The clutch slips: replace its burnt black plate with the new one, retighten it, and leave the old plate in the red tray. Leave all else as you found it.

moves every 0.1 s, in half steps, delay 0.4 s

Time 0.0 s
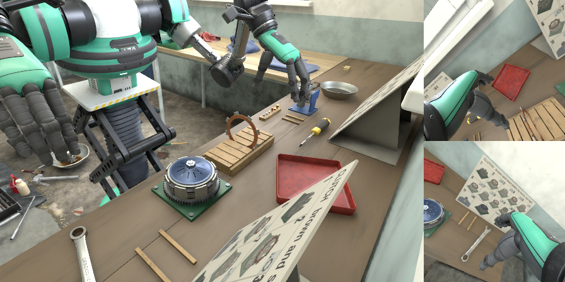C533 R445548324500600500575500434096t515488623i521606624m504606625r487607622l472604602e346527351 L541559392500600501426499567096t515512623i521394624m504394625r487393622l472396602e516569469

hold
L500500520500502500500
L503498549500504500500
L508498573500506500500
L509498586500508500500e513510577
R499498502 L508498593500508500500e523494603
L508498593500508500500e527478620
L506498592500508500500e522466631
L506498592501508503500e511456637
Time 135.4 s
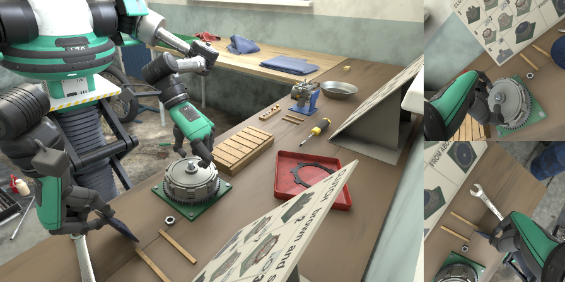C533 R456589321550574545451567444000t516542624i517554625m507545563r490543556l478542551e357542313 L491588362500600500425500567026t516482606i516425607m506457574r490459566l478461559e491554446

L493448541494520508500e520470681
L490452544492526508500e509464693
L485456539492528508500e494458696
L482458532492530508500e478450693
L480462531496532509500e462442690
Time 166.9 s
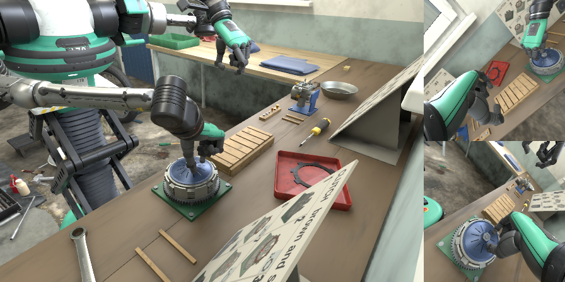C533 R493589363501600499545501590014t513526625i515565625m506543574r490540566l479539559e399542329 L514556416500600500438500579026t516482606i516425607m506457574r490459566l478461559e491530501

R566508459
R566508489t499499500
R540508519i499494499
R492504534i500498499
R453504528e483480480
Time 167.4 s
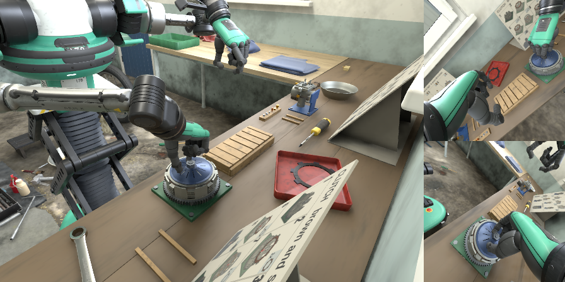C533 R490589358501600500545499590014t516528625i515571627m506543574r490540566l479539559e397542328 L513555416500600500438500579026t516482606i516425607m506457574r490459566l478461559e491530501

R451508497t502502500e486476481
R479506467t505505500e511476500
R528506451t502502500
R564506458
R566508489
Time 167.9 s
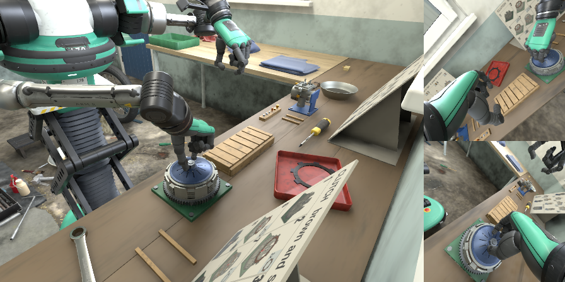C533 R486589364501600499545501590014t514526624i515566625m506543574r490540566l479539559e392542324 L513555416500600500438500579026t516482606i516425607m506457574r490459566l478461559e491530501

R540508519t499500500
R492504534
R453504528
R453508497t503502500e486480483
R479506467
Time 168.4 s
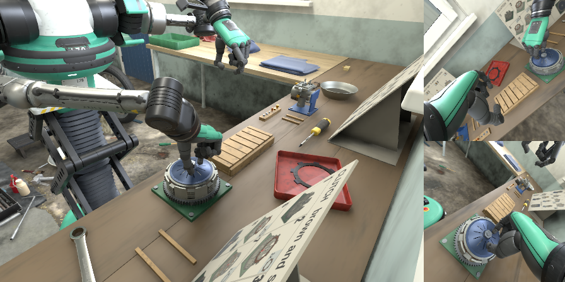C533 R494589360500600500545500589013t515528624i515567625m506543574r490540566l479539559e400541330 L514556416500600500438500579026t516482606i516425607m506457574r490459566l478461559e491531501

R528506451
R562508457t500499500i500501500
R554508480i499501500
R525508502
R500506511t500499500i499498500
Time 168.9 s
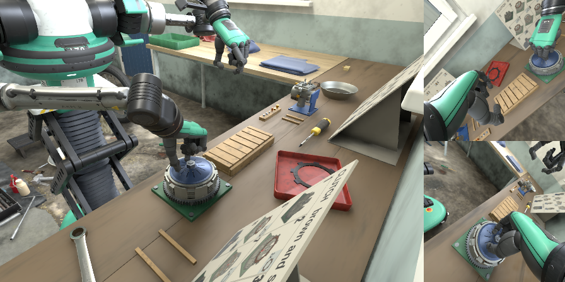C533 R487589360500600500544500590013t515527625i516567625m506543574r490540566l479539559e393542325 L513555416500600500438500579026t516482606i516425607m506457574r490459566l478461559e491531501

R488504508i499499500
R492504503
hold
hold
hold
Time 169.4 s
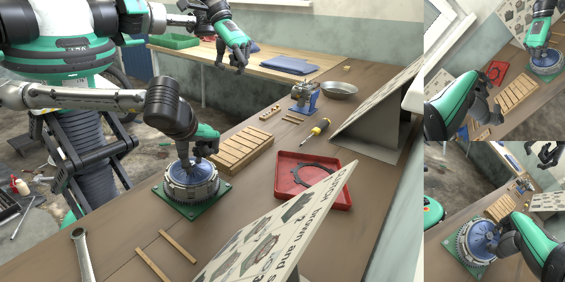C533 R491589360501600499545500589015t515526625i515568625m506543574r490540566l479539559e397542328 L514556416500600500438500579026t516482606i516425607m506457574r490459566l478461559e491531500

R507506494501490503500
R507506494501480503500
R509506495500472500500i501500500
R511506494500468500500
R511506494499470502500
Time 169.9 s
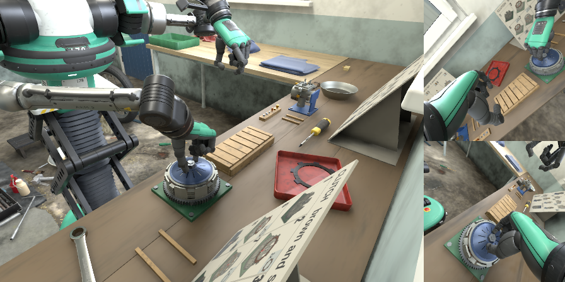C533 R490589361500600500542500591015t515526625i515568625m506543574r490540566l479539559e397542328 L514556416500600500438500579026t516482606i516425607m506457574r490459566l478461559e491531501

R511506494499478502500t500504500i500497500
Rt500506500i500496500
Ri500495500
R508508492501502503500t500506500i500495500
Rt500507500i500495500e523476518
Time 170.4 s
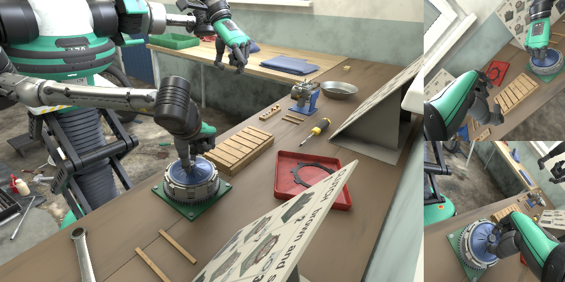C533 R490589361501600500520500598015t515526625i516568625m506543574r490540566l479539559e403541333 L514556416500600500438500579026t516482606i516425607m506457574r490459566l478461559e491531501

R509508493499504502500i500494500
R509510495499508502500t500509499i500493500
R507510494502530501500t500505498i500496499
R508510492502554501500t502519494i502485495m500500499r500500499l500500499
R510512491500566500500t505532487i505473488m500500497r500500497l500500497
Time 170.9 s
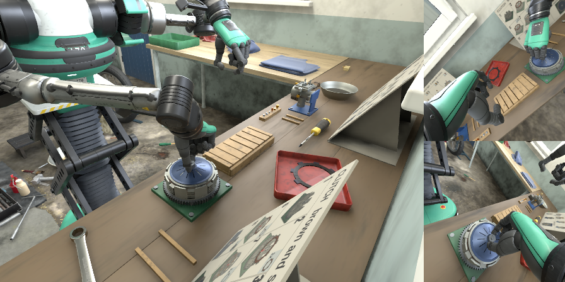C533 R490589361501600499519501598007t515531626i515563626m506543574r490540566l479539559e404540334 L513556416500600500438500579026t516482606i516425607m506457574r490459566l478461559e491531501

R513512490500568500500t508541480i508464481l501500497
R511512489500566500500i507466481m500500497r500500497
R509512489498562499500i506466481m500500497r500500497l501501498e502454490
R509512489497550497500t511540480i506467482m500500497l501501498
R508512486497538497500t514540480i506468483m500500497r500500497l500500498
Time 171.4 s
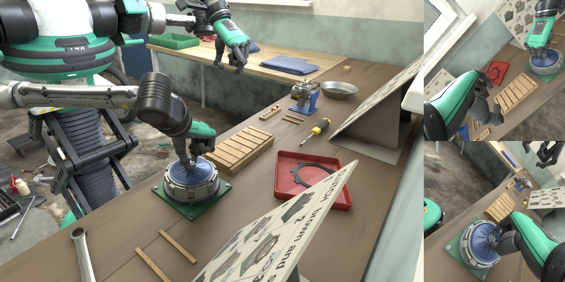C533 R490589361500600499561501579004t511532625i517560626m506543572r490540563l479539557e392542324 L513555416500600500438500579026t516482606i516425607m506457574r490459566l478461559e491531501

R508510486496534498500m500500497r500500497l500500498
R508512486497534501500
R508512486497534501500t517540480m500500497r500501497l500501498
R507512488497532501500e553458523
R507510488499520502500t518541480m500501497
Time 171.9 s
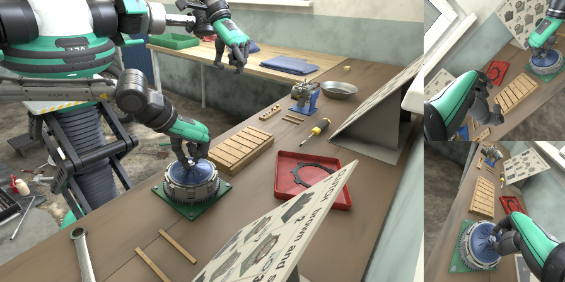C533 R490589362500600500591500541003t507533624i517558625m507543567r491540560l479540554e384538319 L513555416500600500438500579026t516482606i516425607m506457574r490459566l478461559e491531501

Rt518541480r499501499l500501499
hold
Rt518541479i505469484m500501499r499501499
hold
R502510490499510502500
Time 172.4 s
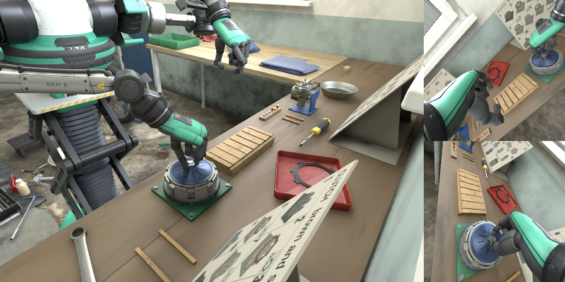C533 R490589362501600500598499518004t508532625i517558625m507544564r491541557l479541552e383535318 L513555416500600500438500579026t516482606i516425607m506457574r490459566l478461559e491530501

R502510490499532502500t518542479i505469484r500501500
R504510491501546503500
R504510491502552501500
R503510493502550501500e580478541
R503510493501544503500t518541479i506467483e584478543
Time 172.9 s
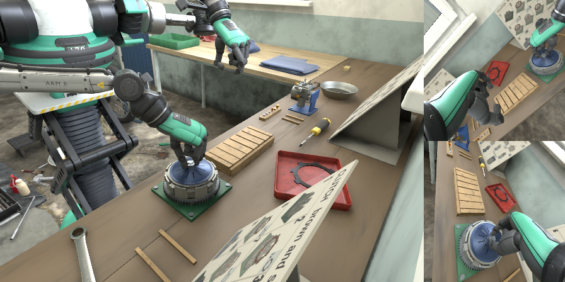C533 R490589362501600500599499512004t510533625i517559626m507545562r490542556l478542551e383534318 L514556416500600500438500579026t516482606i516425607m506457574r490459566l478461559e491530501

R503510493501540503500e585482545
R503510493501538503500
R503510493501538503500
R503510493501540503500
R503510493501532503500t518541478i507468483
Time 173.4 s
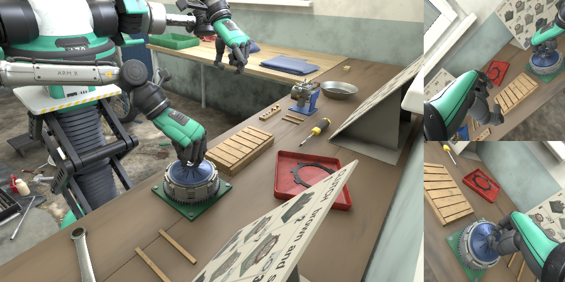C533 R490589361501600500594498467005t511533625i516560626m507545562r490543556l478542551e386533319 L514556416500600500438500579026t516482606i516425607m506457574r490459566l478461559e491531500

hold
hold
R502510494
hold
Rt510522493i503482494
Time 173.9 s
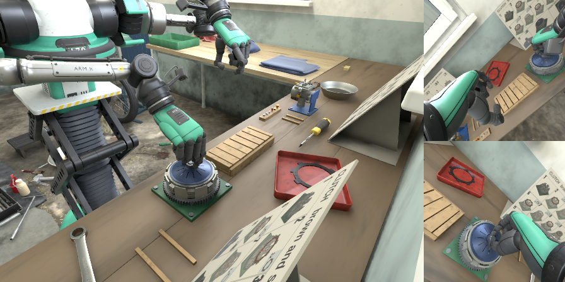C533 R490589361501600499582498443005t513533625i516560626m507545562r490543556l478542551e390534321 L514556416500600500438500579026t516482606i516425607m506457574r490459566l478461559e491531501

Rt500499500i500499500
R503510493503498503500t500499500i500501500
Rt500498500i499501500
R504510495502498501500t501498499i500501499
Rt500498499i499502499
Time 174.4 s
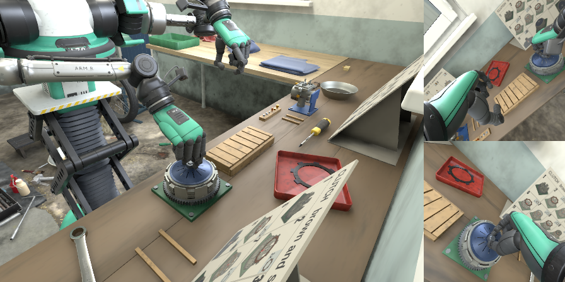C533 R490589361501600499582498443006t513532625i516561626m507545562r490543556l478542551e390534321 L514556416500600500438500579026t516482606i516425607m506457574r490459566l478461559e491531501

Rt501492499i499508499m500499504r500499502l500499501
Rt501494500i499509500r500498506l501498505
Ri500507500m500499508l500499504
Rt501500500i501500500m500499506r500499503l500499503
Rm500500506r500500502l500500502
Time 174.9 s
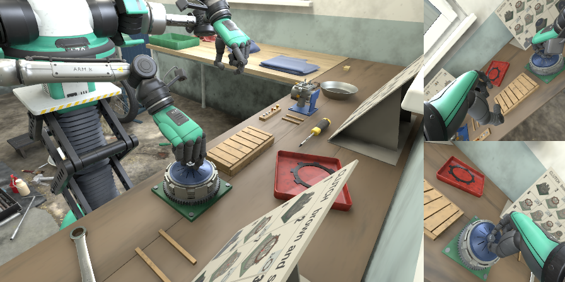C533 R490589361501600499583499444013t513528624i515565625m507545563r490542557l478541551e389534321 L514556416500600500438500579026t516482606i516425607m506457574r490459566l478461559e491531500

Ri500497500m500500504r500500502
R506508496
Rr500500502l500500502
Rr500500502
Rr500500502
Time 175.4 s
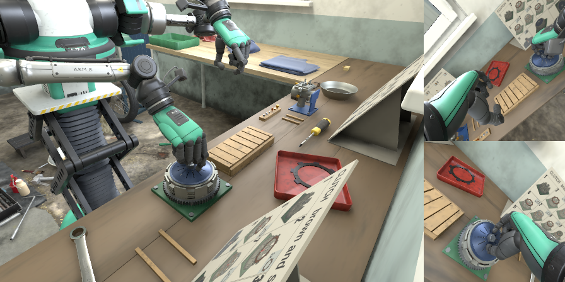C533 R490589361501600499583499444018t515524624i515570625m507544572r490541562l478540556e389534321 L514556416500600500438500579026t516482606i516425607m506457574r490459566l478461559e491531501

R504502495t500497500i500503500l501500501
R504484495
R503462493e567460542
R491450485t501496500i500504500e558452533
R475448478e543454523
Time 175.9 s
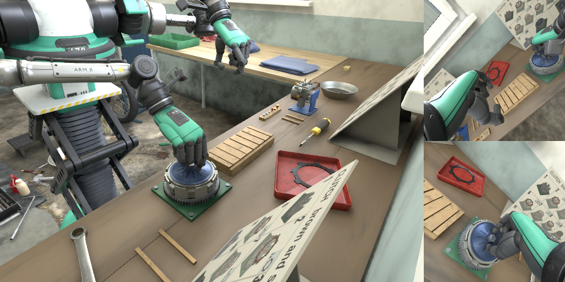C533 R490589361501600499583499444018t515524624i515570625m507544574r490541565l478540559e390534321 L514556416500600500438500579026t516482606i516425607m506457574r490459566l478461559e491531501

R453460462503498503500e522460509
R434468446505496504500t500499500e504462502
R422470438e487462494
R416470438504498502500e483462495
R414472437503498503500e477464492
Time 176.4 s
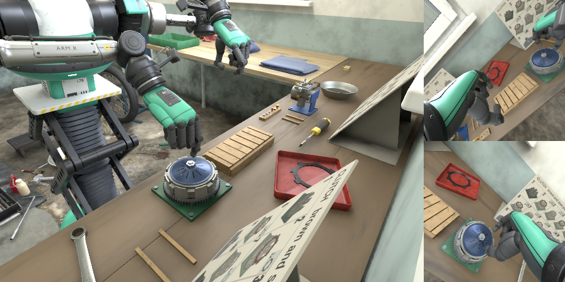C533 R485577359501600499583498444025t515519624i515575625m507544574r490541566l479540559e386529318 L514556416500600500438500579026t516482606i516425607m506457574r490459566l478461559e491531501

R418472439503498503500e482464497
R430476444e494466499
R446480453506498502500e510466502
R471492470
hold
